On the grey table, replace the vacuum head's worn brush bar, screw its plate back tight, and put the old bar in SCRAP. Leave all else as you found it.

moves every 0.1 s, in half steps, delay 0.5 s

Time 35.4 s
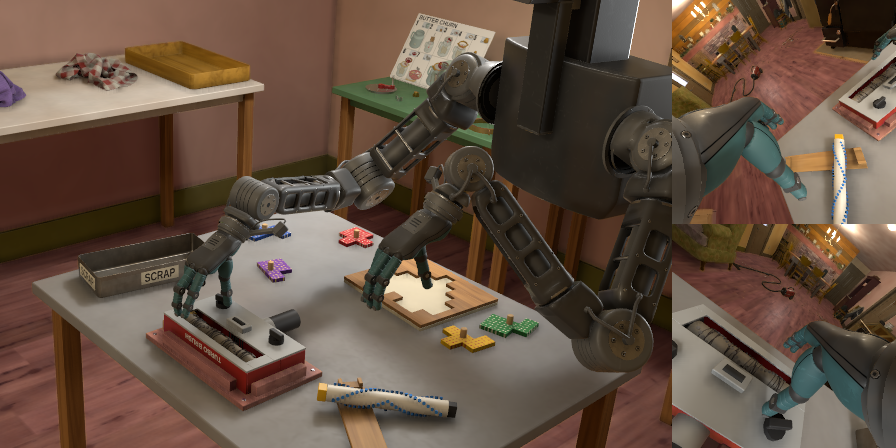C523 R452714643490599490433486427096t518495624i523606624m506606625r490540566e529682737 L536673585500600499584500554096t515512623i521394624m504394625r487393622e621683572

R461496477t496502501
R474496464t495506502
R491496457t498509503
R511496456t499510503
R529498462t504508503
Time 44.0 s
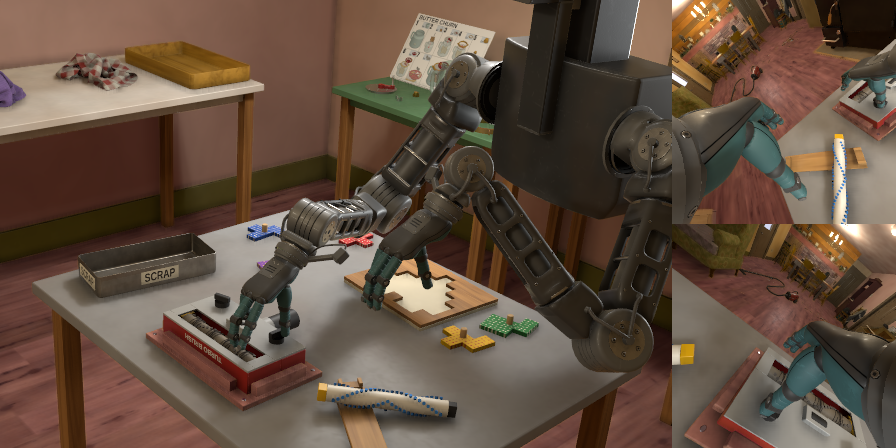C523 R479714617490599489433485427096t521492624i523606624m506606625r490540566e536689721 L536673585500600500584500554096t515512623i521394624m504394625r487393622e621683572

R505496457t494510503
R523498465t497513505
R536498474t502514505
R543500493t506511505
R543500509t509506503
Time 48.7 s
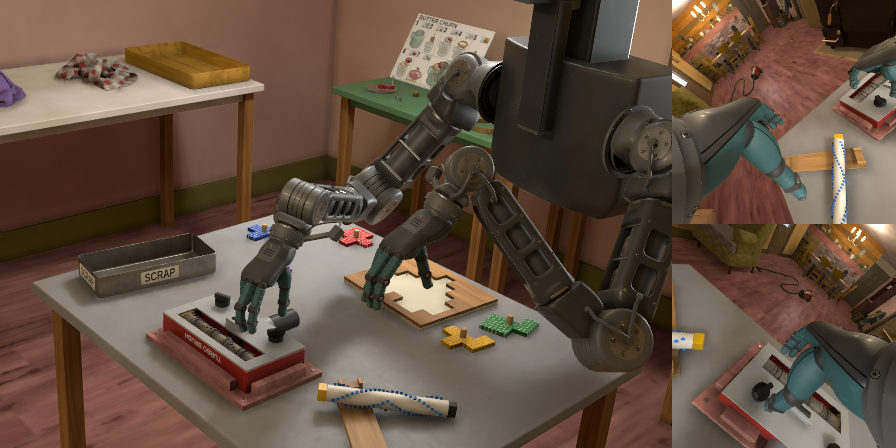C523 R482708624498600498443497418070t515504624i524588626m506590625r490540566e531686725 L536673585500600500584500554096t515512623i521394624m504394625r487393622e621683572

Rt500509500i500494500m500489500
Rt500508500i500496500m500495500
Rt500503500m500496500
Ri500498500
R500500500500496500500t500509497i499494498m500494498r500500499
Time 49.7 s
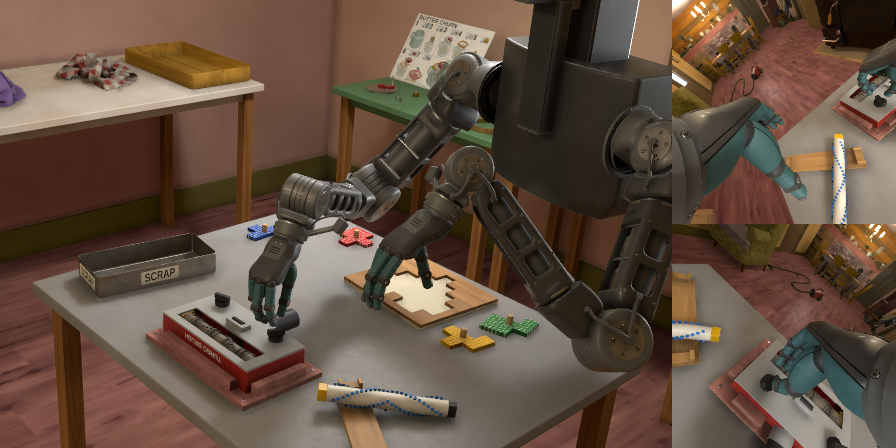C523 R485708625500600500446500416018t515530624i524562625m506563625r490540566e531685725 L536673585500600499584500554096t515512623i521394624m504394625r487393622e621683572

R502500499500462500500
R500500500500462500500
R500498500500462500500
R500500500500462500500
R502500499500460500500
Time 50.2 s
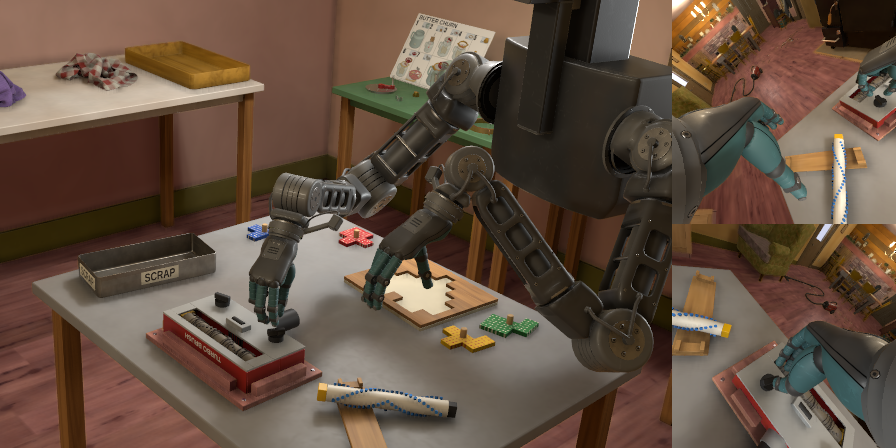C523 R485708625500600500465500406018t515530624i524563625m506563625r490540567e528683727 L536673585500600499584500554096t515512623i521394624m504394625r487393622e621683572

R502500499500460500500
R502500499500462500500
R502500499499462498500
R502500499499464498500
R500500500500466500500
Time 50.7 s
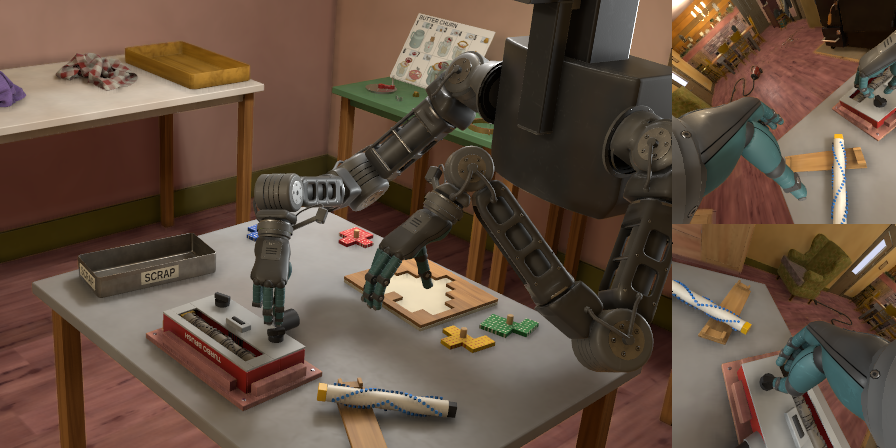C523 R485708625500600500498500400019t515530624i524563625m506563625r490540566e523679726 L536673585500600499584500554096t515512623i521394624m504394625r487393622e621683572

R500500500500470500500
R500500500500478500500
R500500500500488500500
hold
hold
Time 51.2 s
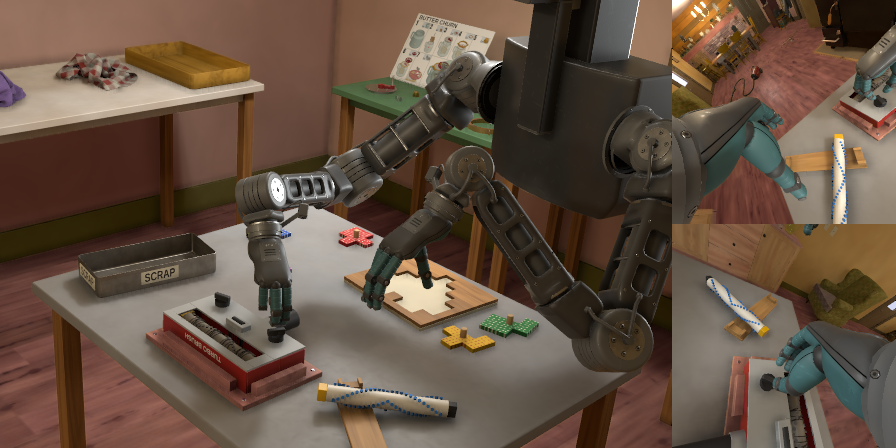C523 R485708624500600500530500404019t515530624i524563625m506563625r490540566e520676722 L536673585500600499584500554096t515512623i521394624m504394625r487393622e621683572

hold
R502510503500502500500
R504522507500504500500
R505528509
R503526505500504500500
R499524503
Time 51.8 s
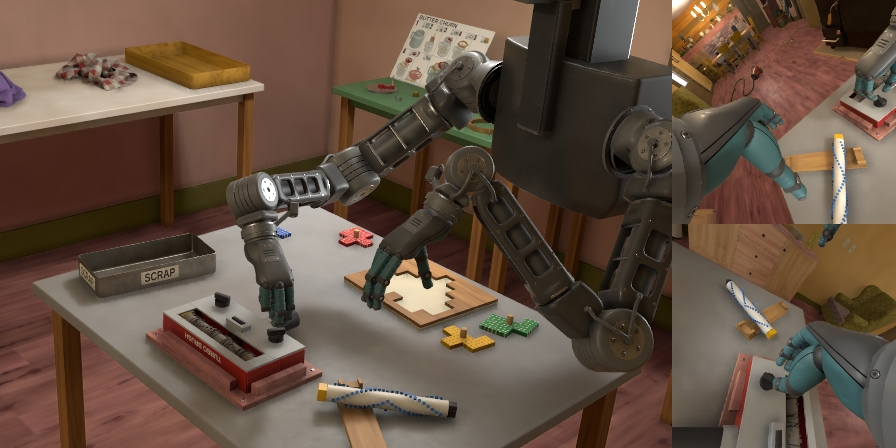C523 R485708624500600500540500408019t515530624i524563625m506563625r490540566e519675720 L536673585500600499584500554096t515512623i521394624m504394625r487393622e621683572

R498522501
R500514500
hold
hold
hold
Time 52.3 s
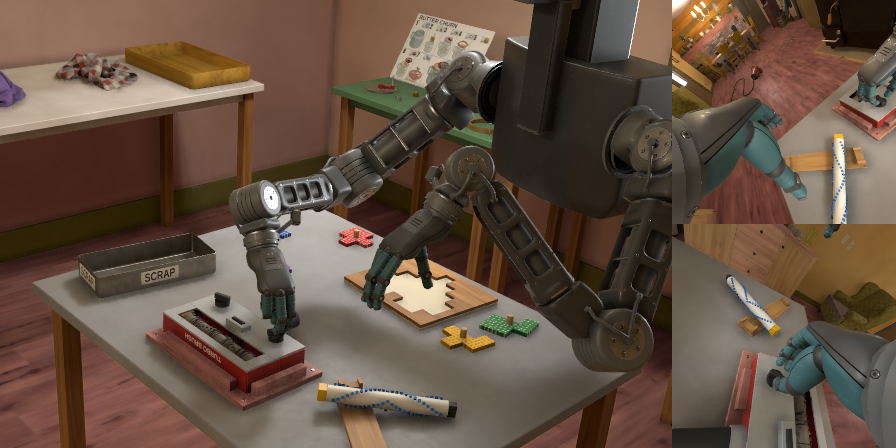C523 R486714626500600500537500407019t515530624i524563625m506563625r490540566e520677722 L536673585500600499584500554096t515512623i521394624m504394625r487393622e621683572

Rt500505500i500495500m500495500
hold
Rt500505500i500495500m500498500
Ri500495500m500501499
Rt500500499i500495500
Rt500502499i500499499m500498499
Rt501509498i499497499m500495499r500500499
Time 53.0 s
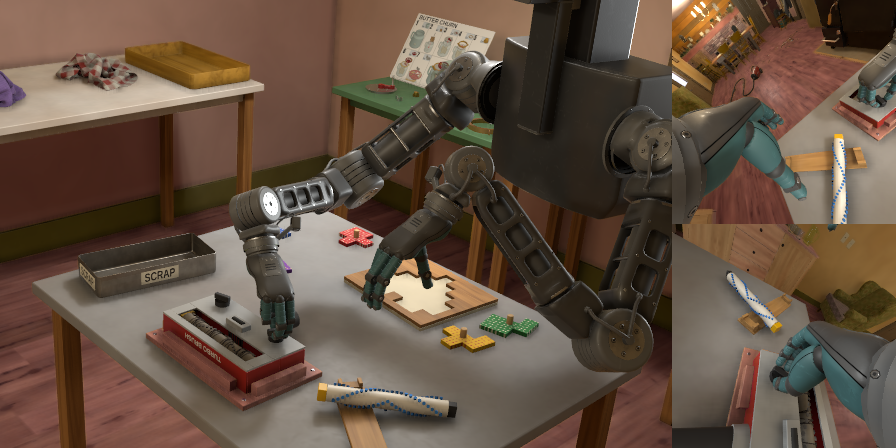C523 R486715626500600500537500407014t515532625i524561626m506562626r490540566e521677722 L536673585500600499584500554096t515512623i521394624m504394625r487393622e621683572

Rt501514496i499495498m500493498r500500497
Rt501509498i499495498m500496499
Rt501509497i498493497m500496498r500500497
Rt501510497r500500497
Ri498492497m500496498
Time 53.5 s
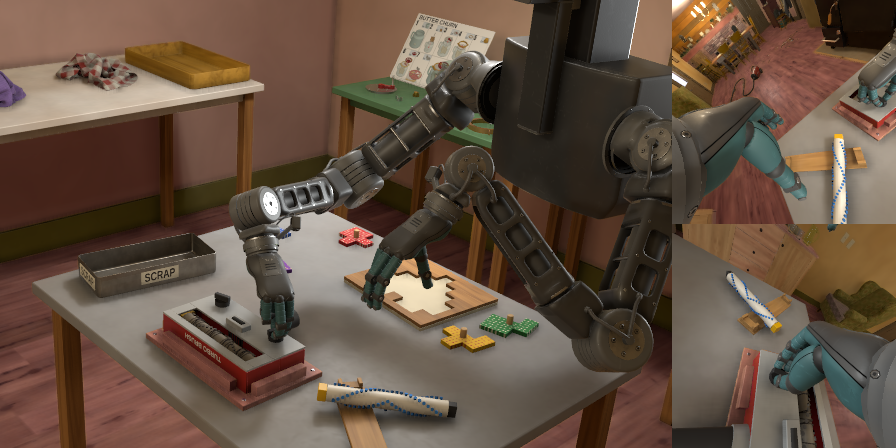C523 R486715626500600500537500407010t515534624i524556625m506561625r490540566e521677722 L536673585500600499584500554096t515512623i521394624m504394625r487393622e621683572

Rt501511497r500500497
hold
Rr500501497
R500500500500498500500
R500498500500494500500
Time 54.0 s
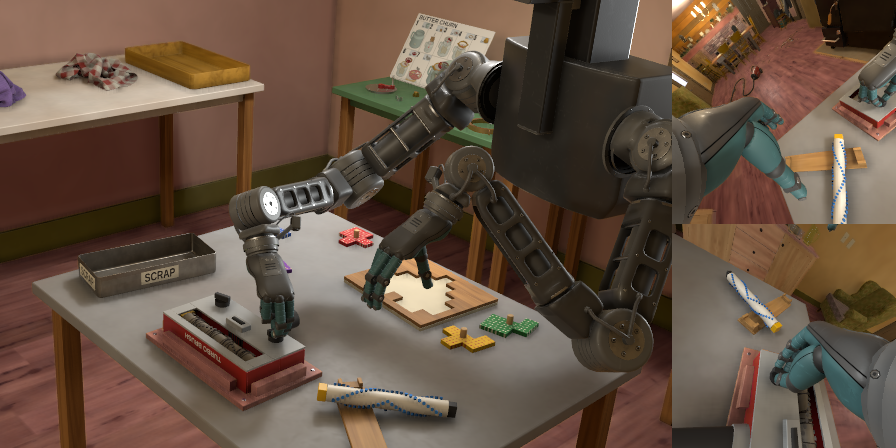C523 R486715626500600500537500407006t515537624i523557625m506558624r490540561e521677722 L536673585500600499584500554096t515512623i521394624m504394625r487393622e621683572

R500496500500488500500r500501499
R500492500500484500500
R500492500500482500500
R499492498500486500500r500501499
R500496500500490500500
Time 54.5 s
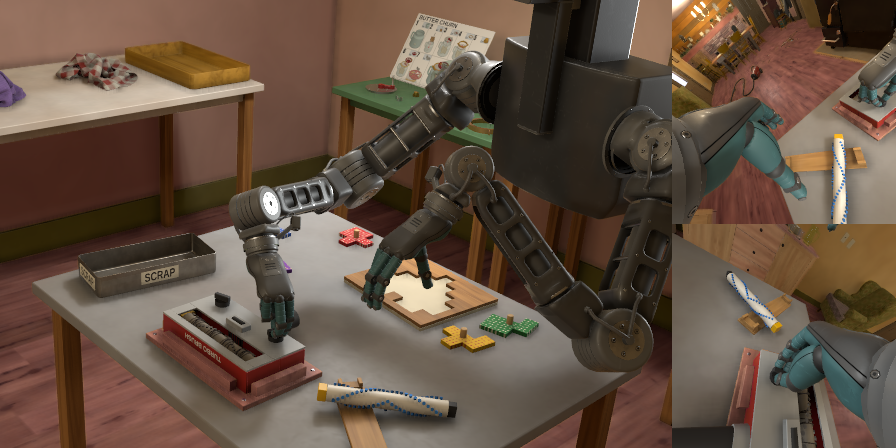C523 R486715626500600500538500407006t515537624i524557625m507558624r490541557e521677721 L536673585500600499584500554096t515512623i521394624m504394625r487393622e621683572

hold
hold
hold
R500492500500506500500
R501486502500514500500
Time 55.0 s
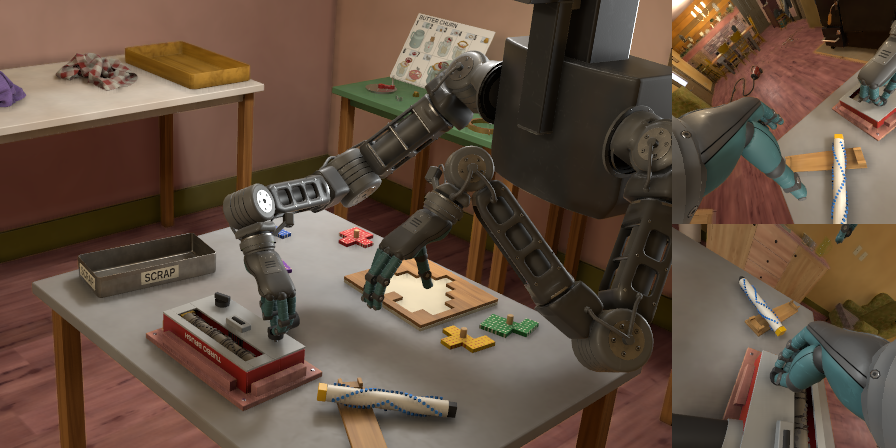C523 R486714626500600500549500413006t515537624i524557625m507558624r490543556e519675719 L536673585500600499584500554096t515512623i521394624m504394625r487393622e621683572

R504484511500522500500
R511488522500530500500
R516494535500536500500
R522498541500538500500
R522500545500540500500t501513496m499496499
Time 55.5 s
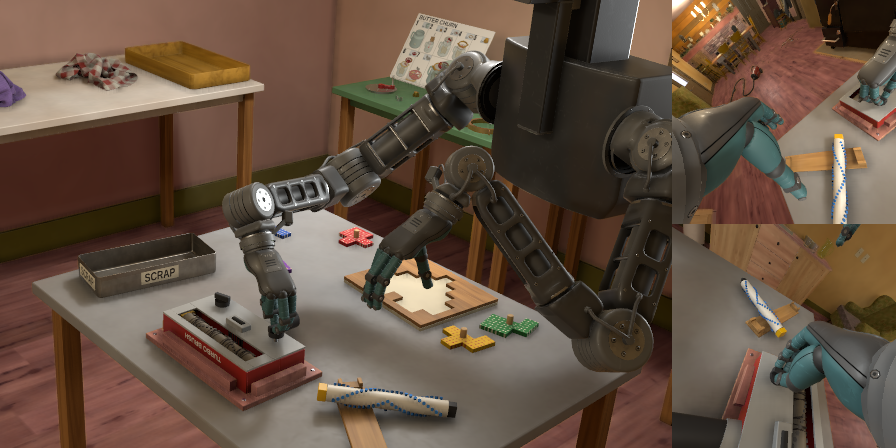C523 R486712626500600500546500411006t515537624i524557625m507558624r490543556e519675720 L536673585500600499584500554096t515512623i521394624m504394625r487393622e621683572

R524500544500540500500t502514495i498491497m499495499
R522500545500540500500t502516494i498490496m499494498
R522500545500538500500
R522500545500538500500i499490496m500493497
R524502544502540499500t502516494
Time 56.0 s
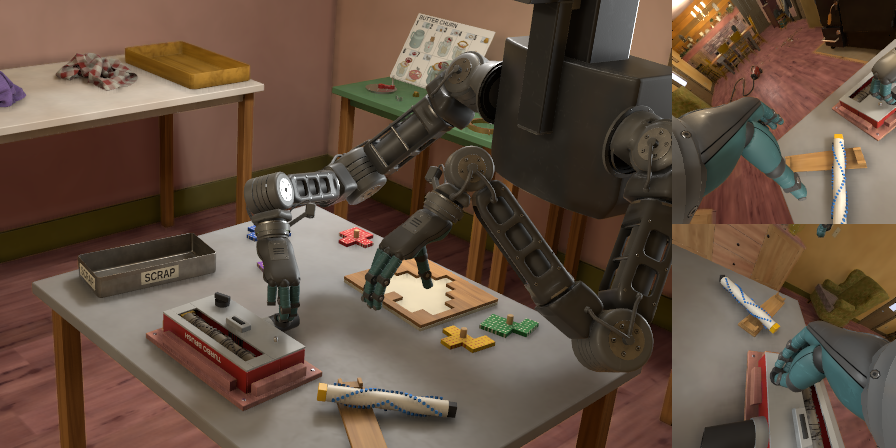C523 R490710634500600500518500402006t515537624i524557626m506558624r490543556e524679734 L536673585500600500584500554096t515512623i521394624m504394625r487393622e621683572

R524502544502540499500
R521500543500540500500
R521500543500538500500
R522500545500540500500
R522500545500540500500t501511496i498493498m500495498
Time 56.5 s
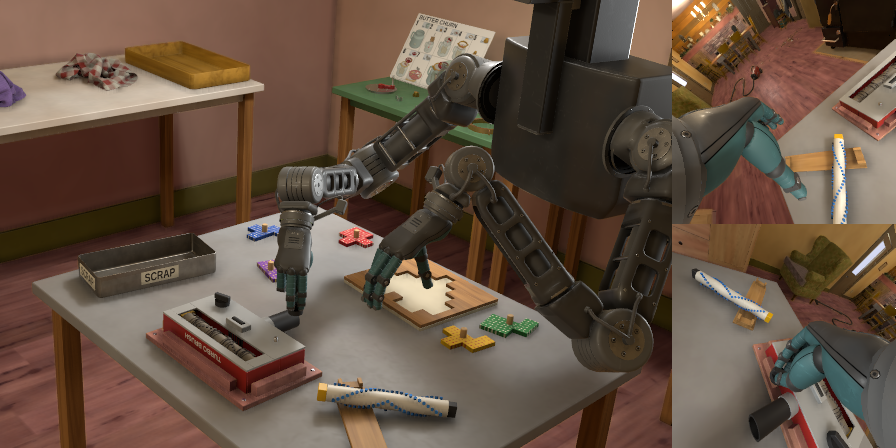C523 R495710645500600500484500401005t515537624i524556625m506558625r490543556e532681749 L536673585500600500584500554096t515512623i521394624m504394625r487393622e621683572

R524500544500540500500
R520502542500538500500
R519506540500538500500
R517520536502534499500
R516536530502526499500
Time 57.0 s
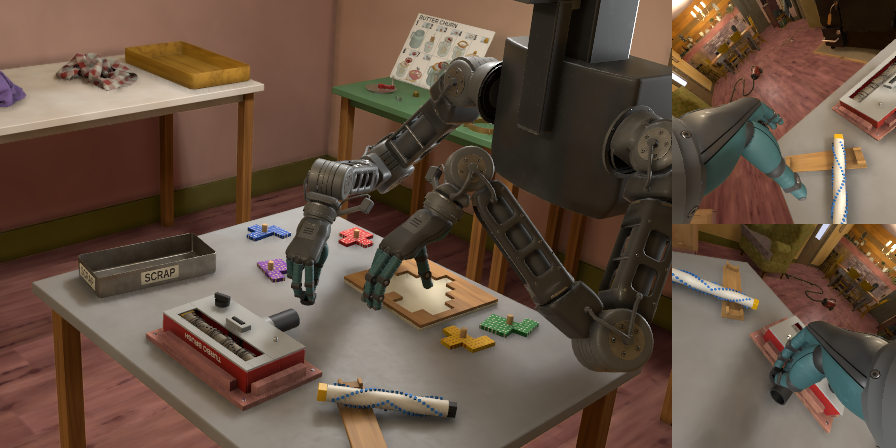C523 R501710656500600500452500412005t515537624i524556625m506558625r490543556e543682761 L536673585500600500584500554096t515512623i521394624m504394625r487393622e621683572

R511562519500516500500
R505578509
R504576502
R502558499
R499538498
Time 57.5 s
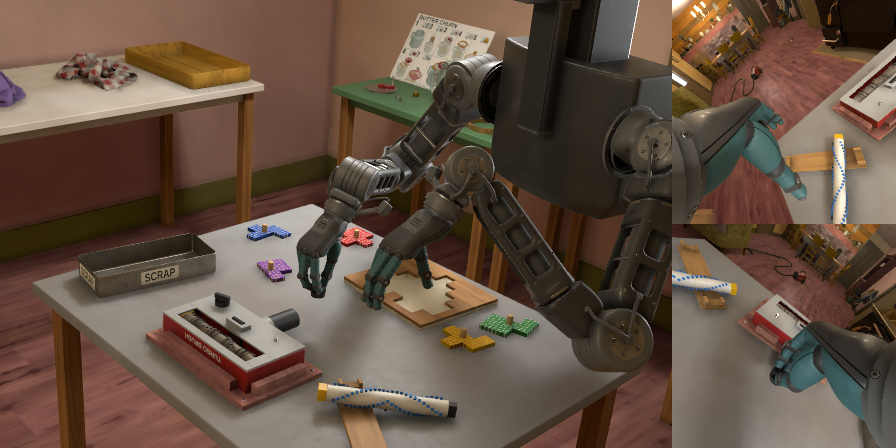C523 R505714666500600500428500431005t515537624i524556625m506558625r490543556e554683767 L536673585500600500584500554096t515512623i521394624m504394625r487393622e621683572

R500526500
R500514500
R500506500
Rt502513496i499494498m499494497
hold
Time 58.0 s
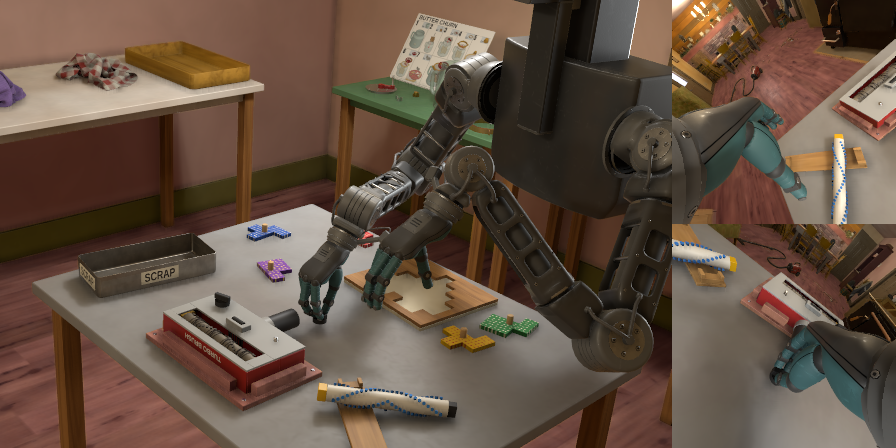C523 R506730667500600500426500433005t515537624i524556625m506558625r490543556e560685767 L536673585500600499584500554096t515512623i521394624m504394625r487393622e621683572

Rt502515495i499493497
Rt501508498i499497499m500497499
R500498500t500500499i499500500m501500500
Rt500498500i500502500m500502500
Rt500496500i500504500m500504500
R500492500t500495500i500507500m500506500r500499502
R500478500m500504500r500499505
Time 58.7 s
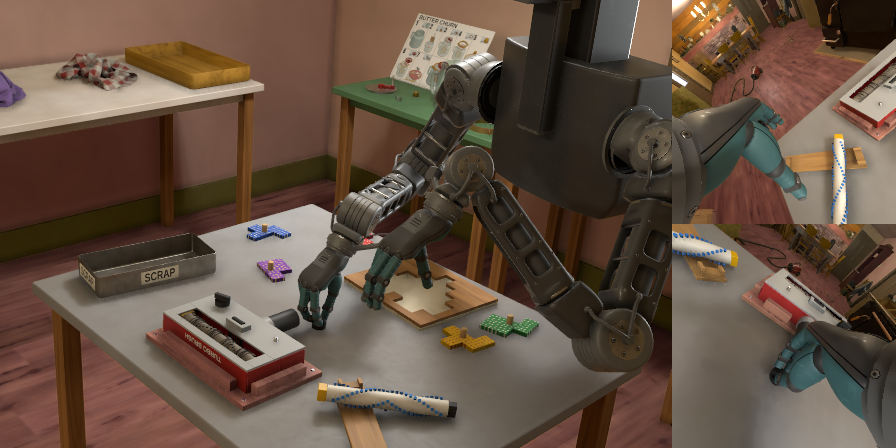C523 R506731667500600500426500433005t515537624i524556625m506558625r490543556e561685767 L536673585500600499584500554096t515512623i521394624m504394625r487393622e621683572

R500458500500498500500m500501500r500499505
R500440500500496500500r500499506
R490426499500494500500r500499505
R472416496500490500500r500499504
R444430489500486500500
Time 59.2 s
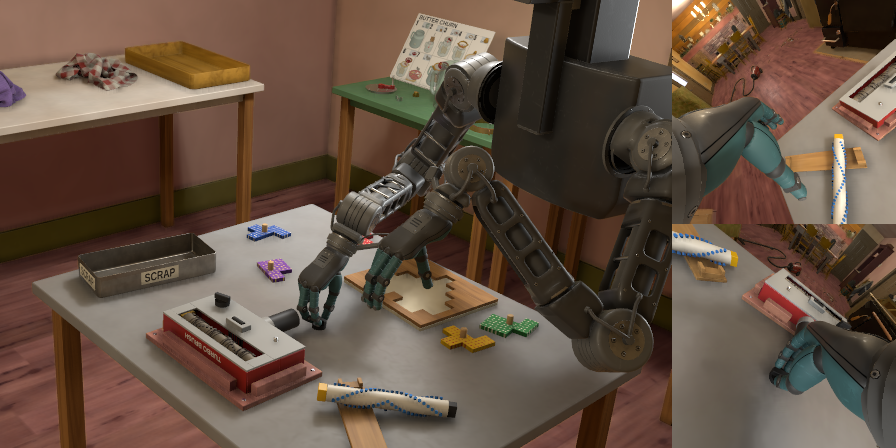C523 R506730667500600500426500433016t515532624i524562625m506563625r490542557e560685767 L536673585500600499584500554096t515512623i521394624m504394625r487393622e621683572

R417458482500486500500
R399484479502488499500r500500501
R393492477500488500500
R393494477500488500500
R393494477500488500500
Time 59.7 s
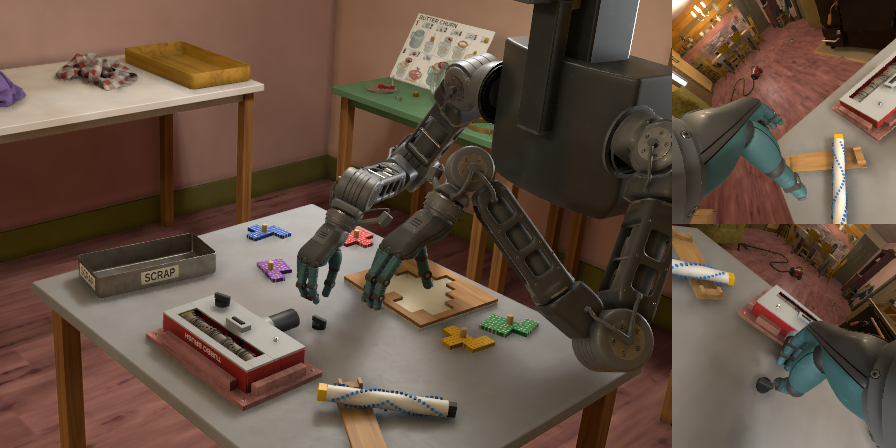C523 R503714666500600500430500429019t515530624i524564626m506563625r490541565e551682767 L536673585500600499584500554096t515512623i521394624m504394625r487393622e621683572

R396494478500488500500
R402494479498488501500
R421496484498492501500
R443498490501494502500
R468500493
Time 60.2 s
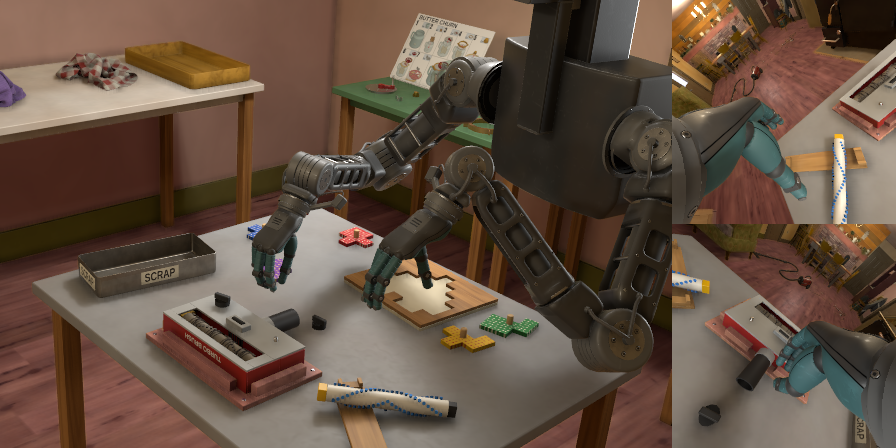C523 R478709661500600500438500421019t515530624i524564626m506563625r490540566e535679755 L536673585500600499584500554096t515512623i521394624m504394625r487393622e621683572

R486500497500498500500
hold
hold
R501504502500496500500
R503508501500490500500
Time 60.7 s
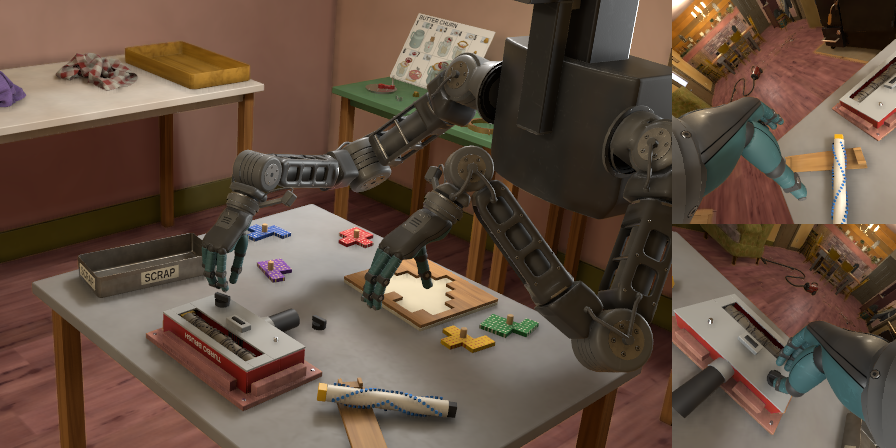C523 R458708656500600501445501417019t515530624i524564626m506563625r490540566e525677745 L536673585500600499584500554096t515512623i521394624m504394625r487393622e621683572

R503514501500484500500
R504516500498482501500
R503518501498486501500
R503520501500492500500
R500522500500496500500
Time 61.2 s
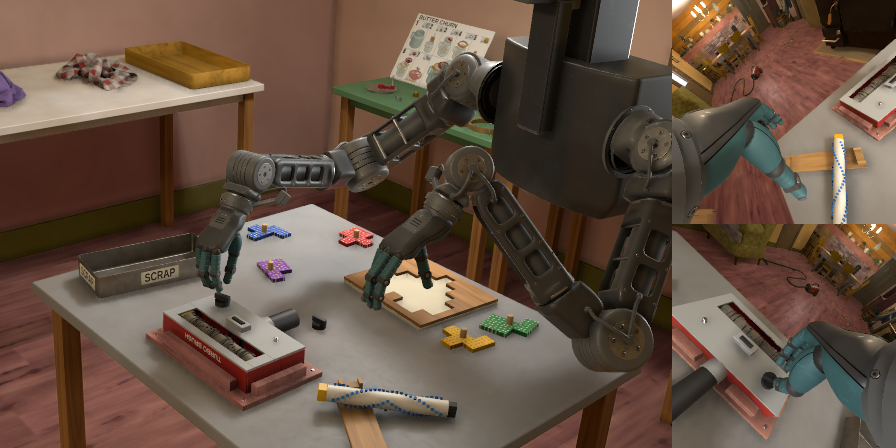C523 R457709656500600500446500416019t515530624i524564626m506563625r490540566e525676745 L536673585500600499584500554096t515512623i521394624m504394625r487393622e621683572

R500522500
R500514500
hold
Rm500501501
hold
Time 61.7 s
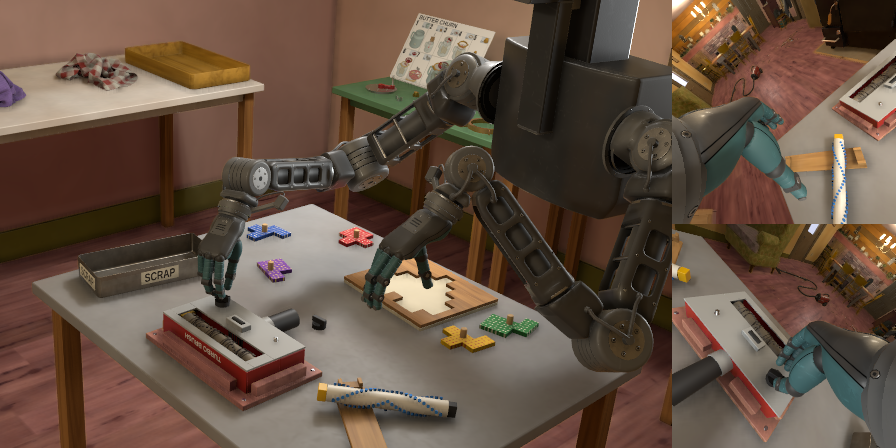C523 R458713656500600500456500410019t515530624i524564626m506563625r490540566e525677745 L536673585500600500584500554096t515512623i521394624m504394625r487393622e621683572

hold
Rt500503501i500496500m500497501
Rt500504500i500494500m500496500
Rt500505500i500494500m500495500
Rt500506500i500494500m500494500
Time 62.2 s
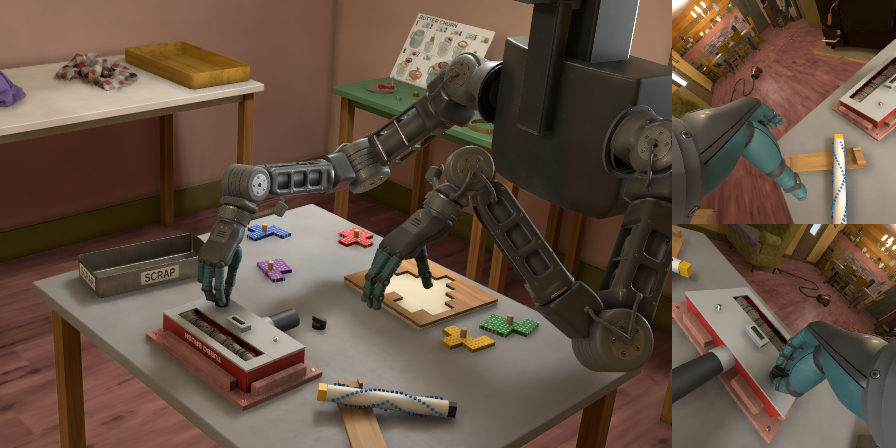C523 R458715656500600499457499410019t515530624i524564626m506563625r490540566e526677745 L536673585500600499584500554096t515512623i521394624m504394625r487393622e621683572

Ri500494500m500495500 L500500500
Rt500500499i500499500m500495500
Rt501505498i499496498m500498499
Rt501512496i498493497m500496497r500500498
R501504502502500499500t502519494i498490496m499493496r500500497
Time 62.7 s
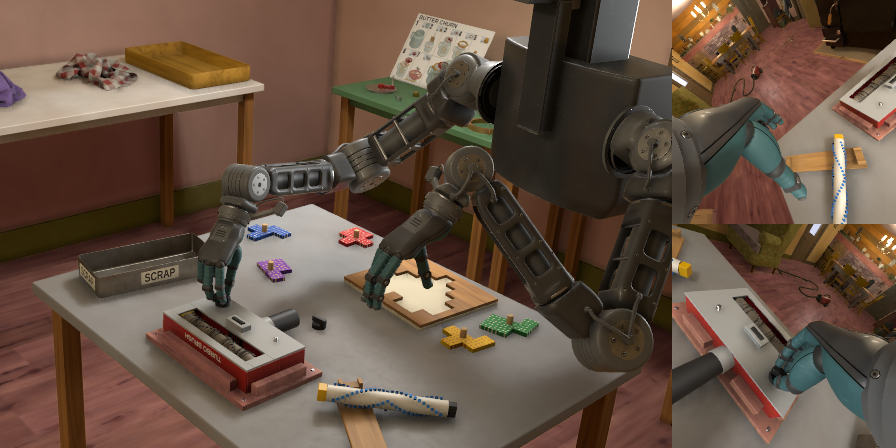C523 R457715656500600499457499410010t515534625i524558626m506559625r490540566e526677745 L536673585500600499584500554096t515512623i521394624m504394625r487393622e621683572

R501502502t502520493
Rr500500497
Rt502518494i498489496m500493497r500500497
hold
Rm500492496r500500497
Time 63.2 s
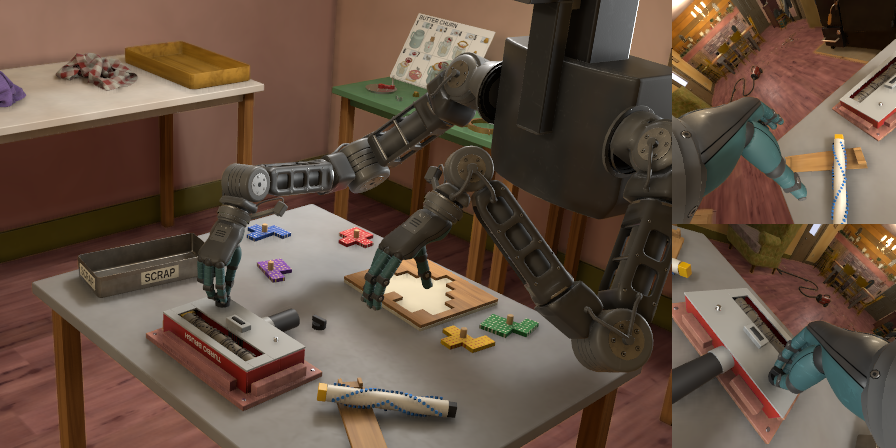C523 R457715656500600499457499410006t515535624i524557626m506556625r490540565e526677745 L536673585500600499584500554096t515512623i521394624m504394625r487393622e621683572

hold
hold
R500500500500496500500r500501498
R500498500500492500500
R500496500500486500500
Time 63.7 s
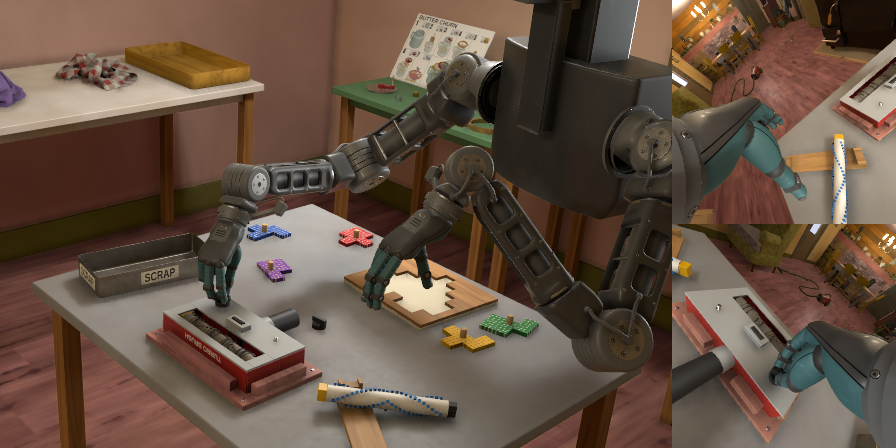C523 R457715656500600500457500410005t514537624i525557626m506556625r490541561e526677745 L536673585500600499584500554096t515512623i521394624m504394625r487393622e621683572

R502492499500482500500r500501498
R500492500500484500500
R500494500500488500500
hold
hold
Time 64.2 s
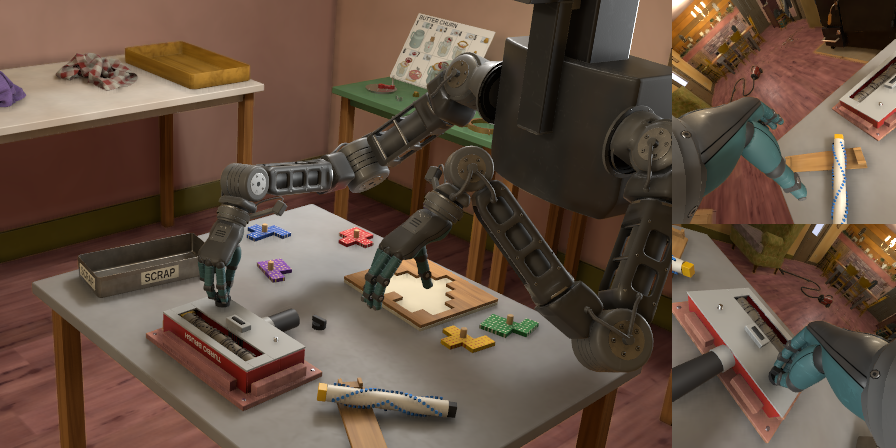C523 R458715656500600500460500408005t514536624i525556626m506556625r490541557e525677745 L536673585500600499584500554096t515512623i521394624m504394625r487393622e621683572

hold
R503490501500504500500
R505484504500510500500t504518493r500501500
R516484516500522500500
R532490530500530500500
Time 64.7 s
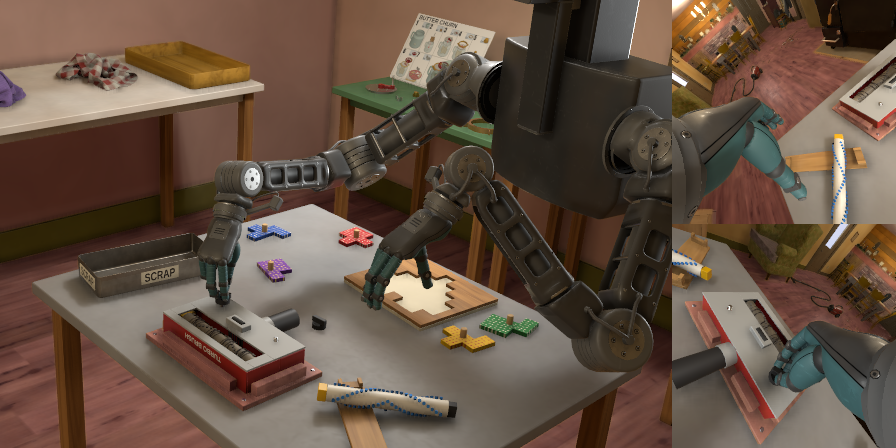C523 R458714656500600500469500405005t514536624i525556626m506556625r490542556e524675744 L536673585500600499584500554096t515512623i521394624m504394625r487393622e621683572

R545494541500536500500
R550498545500538500500
R551500547500538500500e552510553
R550504545500538500500
R544520539500534500500
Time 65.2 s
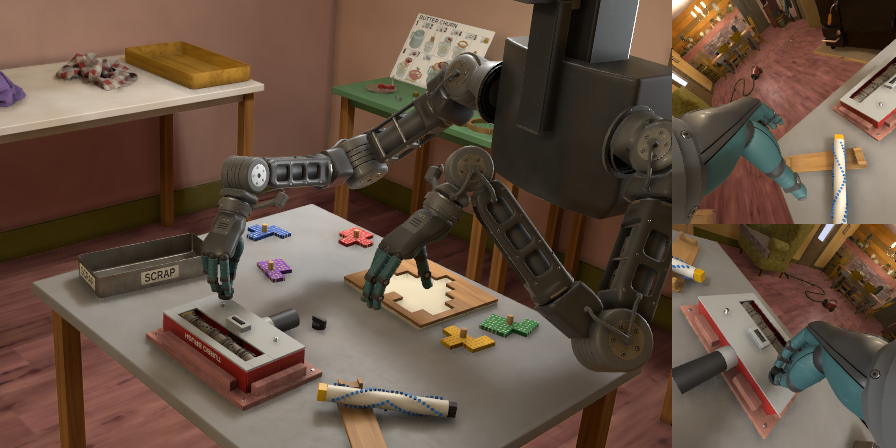C523 R461711659500600500457500410005t515536624i525556626m506556625r490543556e526676749 L536673585500600500584500554096t515512623i521394624m504394625r487393622e621683572

R535538531500526500500
R523562519500514500500
R510576508502506499500
R503572501
R499556498
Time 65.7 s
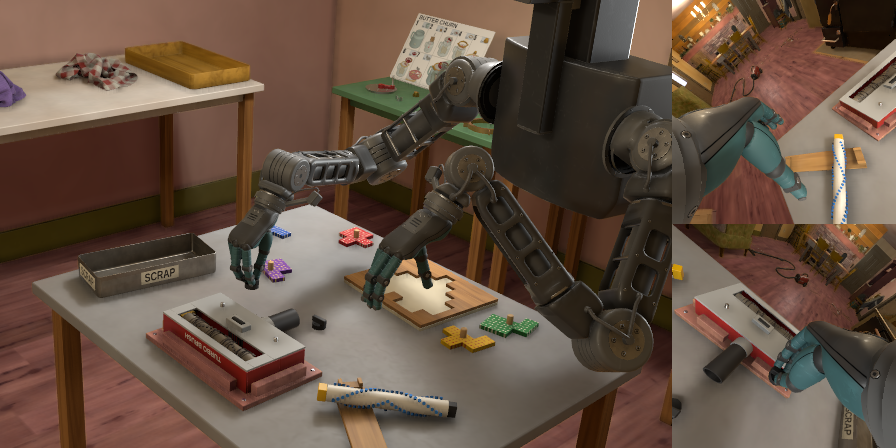C523 R473712670500600500431500428005t515536624i525556626m506556625r490543556e539678762 L536673585500600500584500554096t515512623i521394624m504394625r487393622e621683572

R500538500
R501526502
R500512500
R500506500
hold
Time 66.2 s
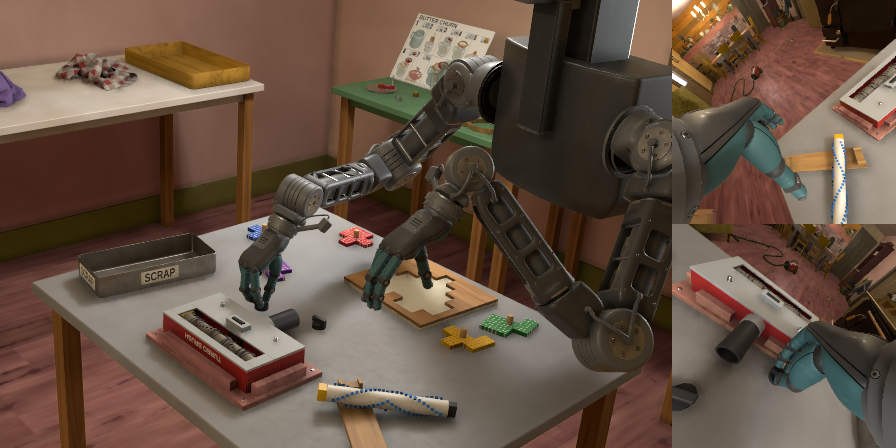C523 R475727673500600500426500432005t515536624i525556626m506556625r490543556e546682763 L536673585500600499584500554096t515512623i521394624m504394625r487393622e621683572

hold
R500498500t501509497i498494498m500496498
Rt500499500i500499500m500499500
R500496500t500498500i500502500m500502500
R500496500t500496500i500505500m500504500
R500486500t500491500i500512500m500511500r500499502
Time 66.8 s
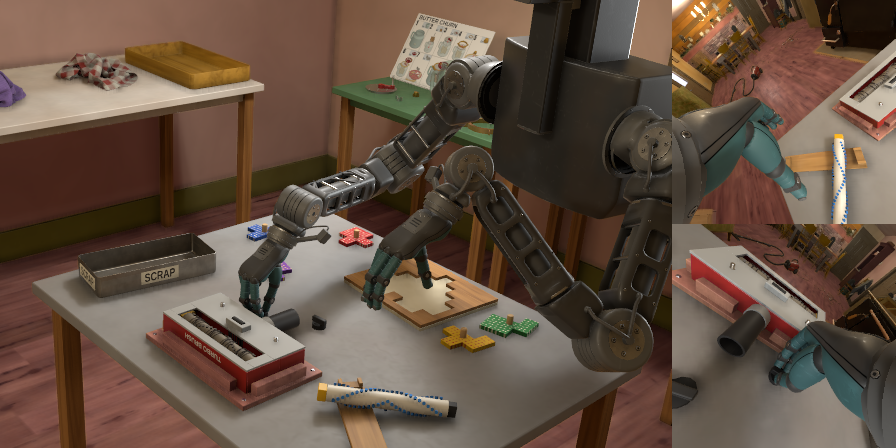C523 R476731673500600501426500432005t515536624i525556626m506556625r490543556e546683762 L536673585500600499584500554096t515512623i521394624m504394625r487393622e621683572

R500472500t500487500i500514500m500514500r500498506
R498452501t500491500r500497507
R499438498i499504500r500498506
R497424488r500499504
R493420472r500500503
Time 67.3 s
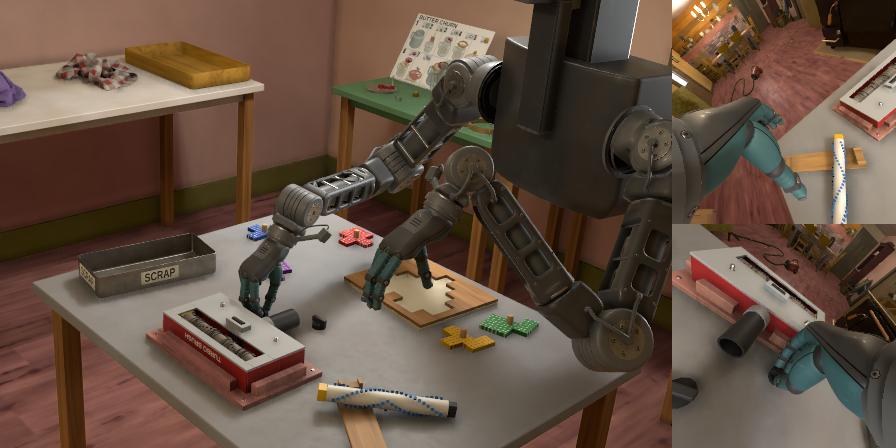C523 R476730673500600501426500432016t515531625i524562626m507561625r490543556e546682763 L536673585500600499584500554096t515512623i521394624m504394625r487393622e621683572

R486442441
R479470415
R479492398
R476494398
R479496406
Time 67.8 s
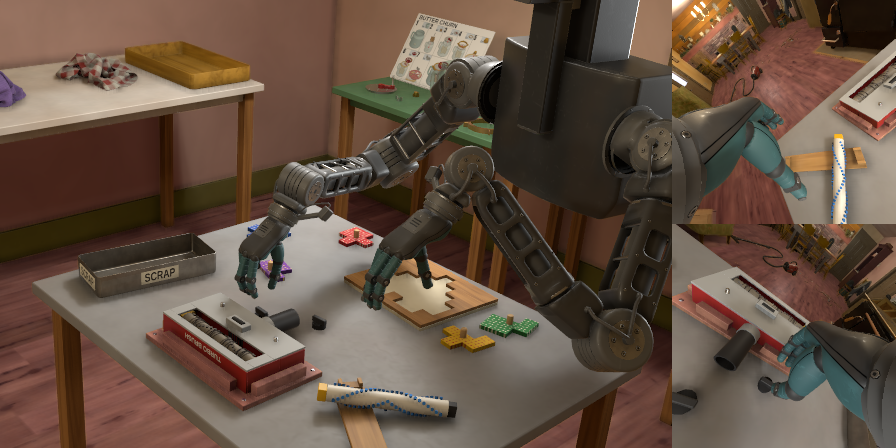C523 R475714670500600501426500432035t515522625i524571626m507572625r490540565e541680762 L536673585500600500584500554096t515512623i521394624m504394625r487393622e621683572

R482496415
R487498435
R492500458498500501500
R496500481
hold
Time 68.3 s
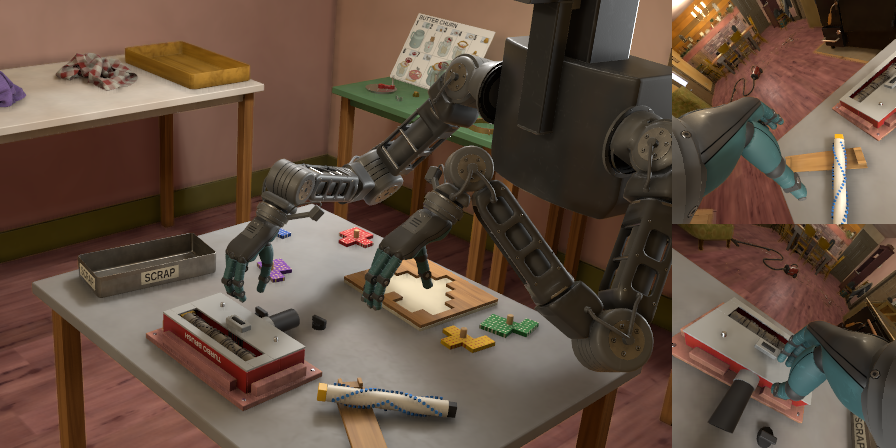C523 R470710648500600501426501432035t515522625i524571626m507572625r490540566e532684740 L536673585500600499584500554096t515512623i521394624m504394625r487393622e621683572

hold
R498500501
hold
R497508499t500497500i500503499m500503500
R496518498
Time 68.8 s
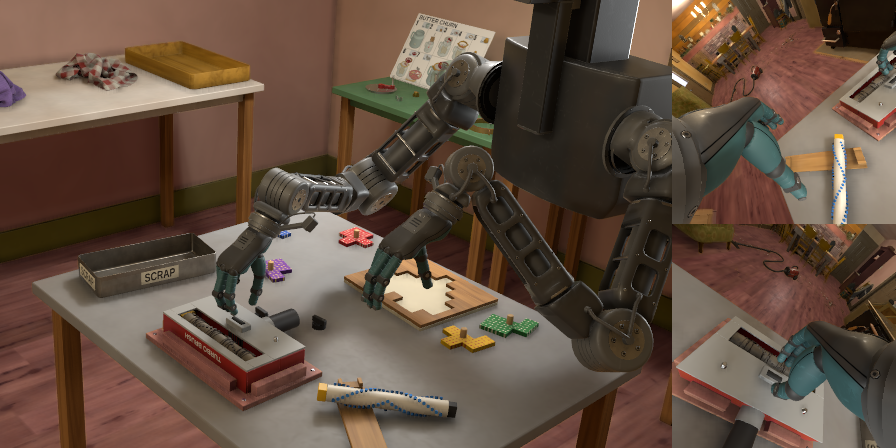C523 R468710638500600500426500432035t515522625i524571626m507572625r490540566e529684731 L536673585500600499584500554096t515512623i521394624m504394625r487393622e621683572

R496528498
R498532497i500501500
R499534498
R500532500
R501522502
hold
R500504500
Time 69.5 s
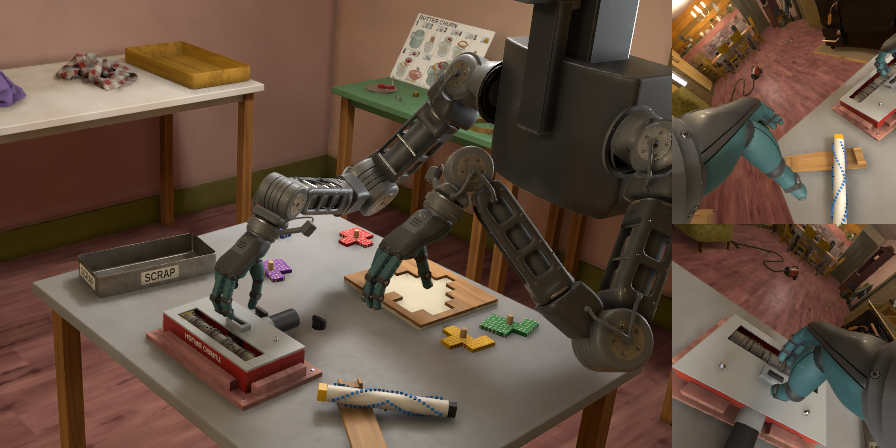C523 R467714637500600500426500432040t514519624i524574625m507575625r490540566e530685730 L536673585500600499584500554096t515512623i521394624m504394625r487393622e621683572

Rt501500500
hold
Rt501507500i500495500m500494500
Rt500512500i500489500m500488500
Rt500505500i500499500m500499500
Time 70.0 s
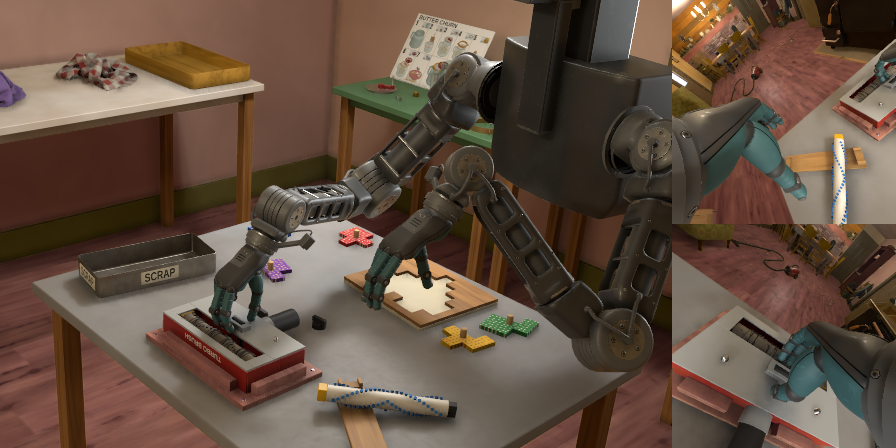C523 R467719637500600500426500433041t515519624i524574625m507575625r490540566e531685731 L536673585500600499584500554096t515512623i521394624m504394625r487393622e621683572

R502504499t502520495i499492498m499493497r500500499
Rt504533487i498485495m499486493r500500497
Rt505542480i497478493m499479491
Rt504536482r500500497
Ri498480493r500500497
hold
